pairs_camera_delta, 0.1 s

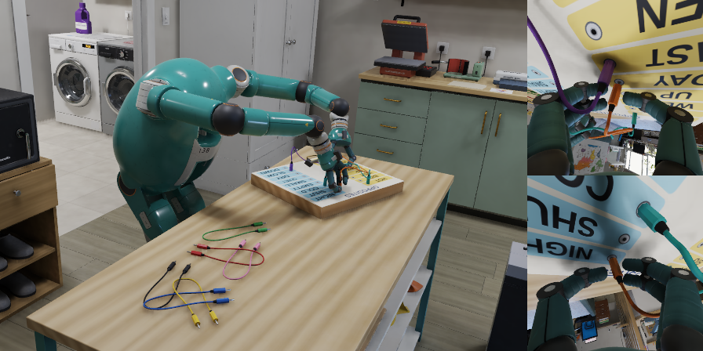R 257 41 1754, 43 83 34, 34 -50 79, 18, tips 0 -18 130, 12 17 130, -12 17 131. L 275 -26 1934, -3 97 -24, 93 12 36, 18, tips 0 18 129, 12 -17 130, -12 -17 131. Base. Camera 705, 6 -93 -35

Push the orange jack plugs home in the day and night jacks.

R: position x=+0 y=-1 z=-1 rotation rx=-0.5 ry=-0.9 rz=+2.3 grip=-1 thumb thumb_x=+0 thumb_y=+1 thumb_z=+0 index index_x=+0 index_y=+1 index_z=+0 middle middle_x=+0 middle_y=+0 middle_z=+0 | L: position x=+0 y=-1 z=+0 rotation rx=+2.0 ry=+0.4 rz=-0.1 grip=-1 thumb thumb_x=+0 thumb_y=+0 thumb_z=+0 index index_x=+0 index_y=+0 index_z=+0 middle middle_x=+0 middle_y=+1 middle_z=+0 | base forward=+0 left=+0 turn_left=+0.0
